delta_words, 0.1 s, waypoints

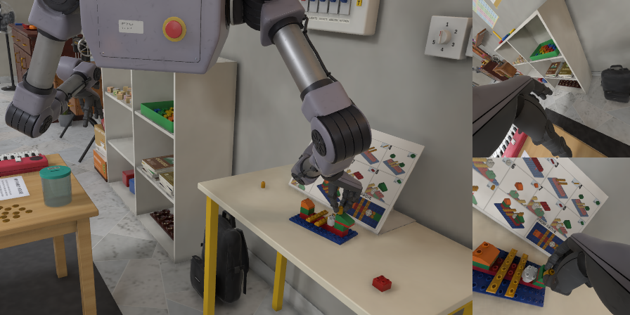R 332 554 1130, 4 100 2, 86 -5 51, 8, tips 15 35 123, 21 57 125, 5 58 124, -12 43 56, -28 40 51. L -497 429 1496, 0 100 0, -10 0 -100, 96, tips 15 12 123, 26 -105 124, 5 -106 125, -16 -106 122, -40 -102 103. Base. Camera 647, 2 34 94, 100 -5 0

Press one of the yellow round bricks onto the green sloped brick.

R left 1 tipaway 0 close 8t501512496i500495498m500495498r500500500l501499502 L right 0 B500500500
